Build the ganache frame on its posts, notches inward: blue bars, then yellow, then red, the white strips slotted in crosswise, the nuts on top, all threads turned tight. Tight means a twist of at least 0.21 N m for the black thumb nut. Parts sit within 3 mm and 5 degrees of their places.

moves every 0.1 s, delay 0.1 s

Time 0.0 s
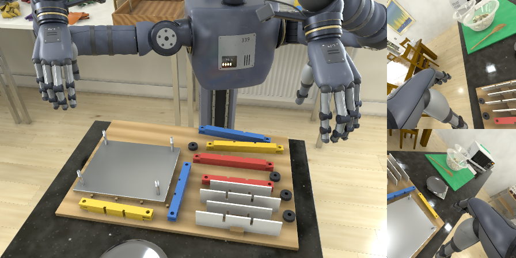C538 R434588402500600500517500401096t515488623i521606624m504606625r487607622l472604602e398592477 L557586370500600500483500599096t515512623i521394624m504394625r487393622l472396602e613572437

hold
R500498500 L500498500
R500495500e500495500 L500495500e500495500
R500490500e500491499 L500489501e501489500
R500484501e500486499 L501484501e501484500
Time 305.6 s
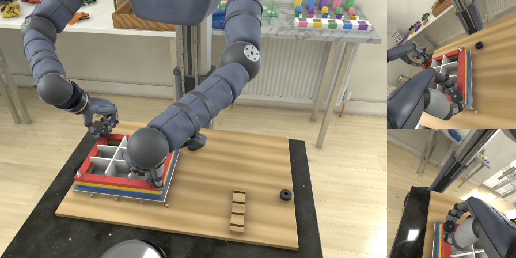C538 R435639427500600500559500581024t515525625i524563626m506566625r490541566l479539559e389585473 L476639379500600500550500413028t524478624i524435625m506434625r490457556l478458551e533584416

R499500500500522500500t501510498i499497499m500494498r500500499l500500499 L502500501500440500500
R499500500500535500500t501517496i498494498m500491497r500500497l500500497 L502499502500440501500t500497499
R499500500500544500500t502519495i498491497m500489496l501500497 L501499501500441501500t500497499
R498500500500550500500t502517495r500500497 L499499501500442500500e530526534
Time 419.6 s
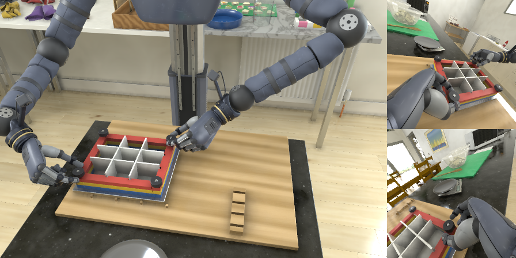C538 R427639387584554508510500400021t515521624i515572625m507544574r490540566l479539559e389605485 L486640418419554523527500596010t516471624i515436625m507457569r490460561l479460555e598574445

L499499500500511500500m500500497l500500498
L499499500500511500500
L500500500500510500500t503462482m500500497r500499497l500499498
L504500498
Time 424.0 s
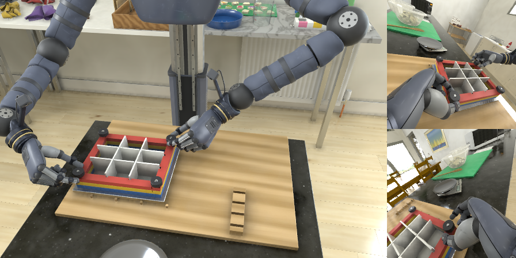C538 R427640387584554508510500400021t515521624i515572625m507544574r490540566l479539559e389605485 L486640418418554517520500598010t515471624i515436625m507456572r490460564l479461557e596571443

L500499499500509501500m500500497r500500497l501500498
L499499499500511501500t504462482m500500497r500500497l500500498
L498499500500511500500
L496498501500510500500m500500497r500499497l500500498e505528524
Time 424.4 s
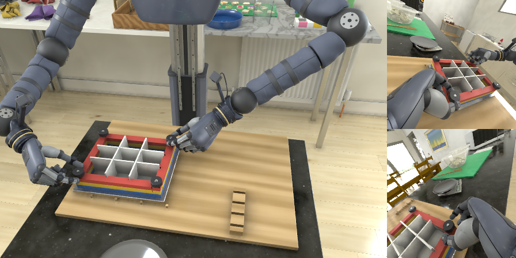C538 R427640387584554508510500400021t515521624i515572625m507544574r490540566l479539559e389605485 L486640418420554527532501595010t516471624i515436625m507456568r490460560l479460554e598575446

L498499500500507500500e505537535
L501500500500505500500i508538480m500500497r500499498l500499498
L500499501500505499500
L500499501t501461481m500499497r500499498
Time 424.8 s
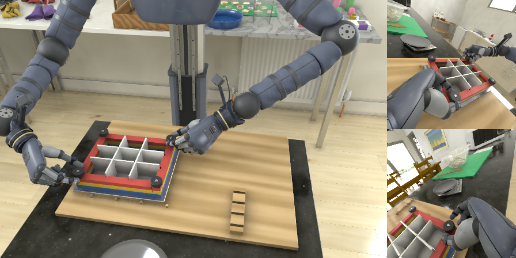C538 R427639387584554508510500400021t515521624i515572625m507544574r490540566l479539559e389605485 L486640417423554534541501591011t518472625i515437625m507456565r490459558l479460552e599586457

hold
Lr499499499l500499499
hold
Lt499471489i505528488r500499500
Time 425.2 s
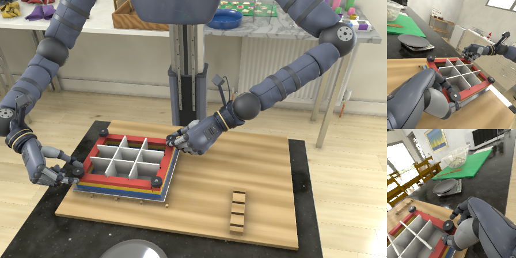C538 R427640387584554508510500400021t515521624i515572625m507544574r490540566l479539559e389605485 L486640417424554535542501591011t518472625i515437625m507455562r490458556l478459551e599586457

Lt499491498i501509498r501500500l500501500
Lt500501500i500499500l500501501
Lt500502500i500498500
Lt500503500i500497500
Lt500504500i500497500m500500501r500500501
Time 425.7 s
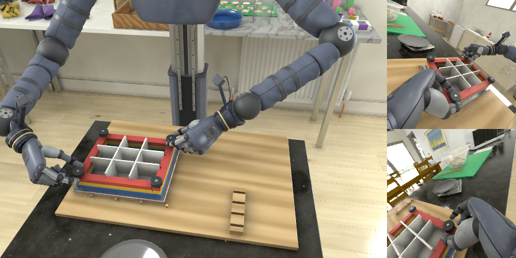C538 R427640387584554508510500400021t515521624i515572625m507544574r490540566l479539559e389605485 L487640417424555536543500590015t518475625i515434625m507455562r491458556l478459552e599586457

Lt499506500i500493500m500501505r500502503l501502502
Lt498504500i500492500m500501506r499501506l501502503
Lt498501500i500494500m499500506r499501504l501501505
Li500500499m499500506r499500503
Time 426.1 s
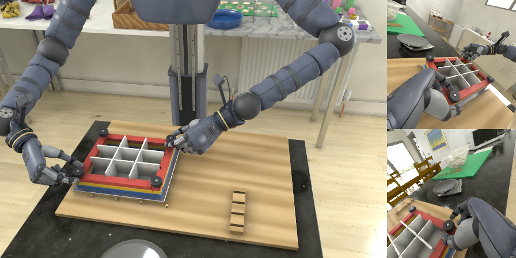C538 R427640387584554508510500400021t515521624i515572625m507544574r490540566l479539559e389605485 L486640418424554536543500590024t517480625i515426625m507456567r490460560l479461554e599586457

Li500502500m500501505r500500502l500500503
Li500502500m500501504r500500502
Lm500500502r500500502l500500502
Lr500500502
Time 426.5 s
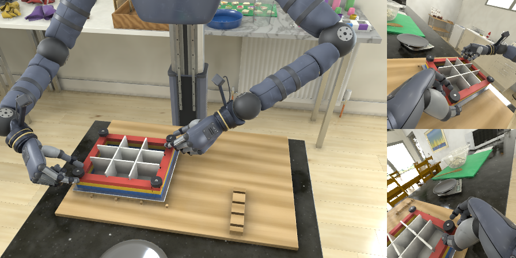C538 R427640387584554508510500400021t515521624i515572625m507544574r490540566l479539559e389605485 L486640418424554536543500590022t516479625i515427625m506456574r490460564l478461559e599586457

Lm500500501r500500502
R500499500 L500499500r500500502
R500496500 L500496500
R500493502 L500493499
R501488508500498500500 L499488493e500495495
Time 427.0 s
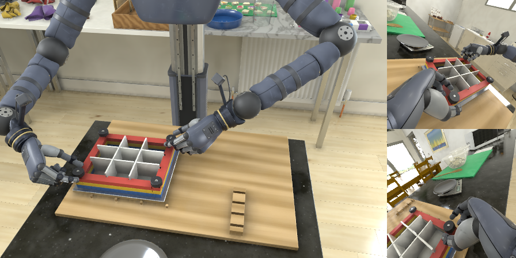C538 R427638387584554508510500401021t515521624i515572625m507544574r490540566l479539559e388605486 L486638418424554536543500590022t516479625i515427625m506457574r490460566l478461559e600585456

R503486517500496500500 L497484483500500499500e497494490
R506486531500492500500 L494485468499501498500e490496483
R507490545500489500500 L492489454498501497500e481500478
R509495556500486500500 L490494442498501496500e472505475
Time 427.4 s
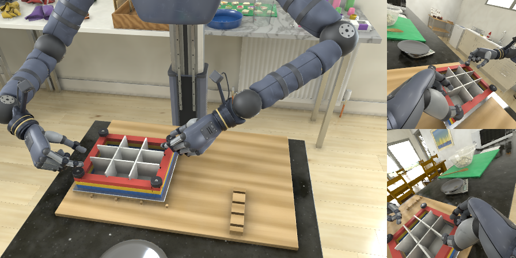C538 R430633400582555517520500402021t515521624i515572625m507544574r490540566l479539559e383605494 L484633405426557536544500590022t516479625i515427625m506457574r490460566l478461559e595584450

R510499560501485499500 L490498438498501496500e465507474
R509502553501487499500 L491501445498501496500
R508503541500489499500 L493503457
R506504527500493500500 L496504473499500498500
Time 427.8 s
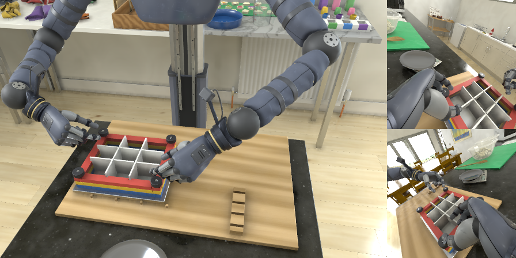C538 R434633422578554532538500407021t515521624i515572625m507544574r490540566l479539559e378604507 L480633382430561536546500589022t516479625i515427625m506457574r490460566l478461559e581587440

R503504514500496500500 L498504486
R501502505 L500502495
hold
hold
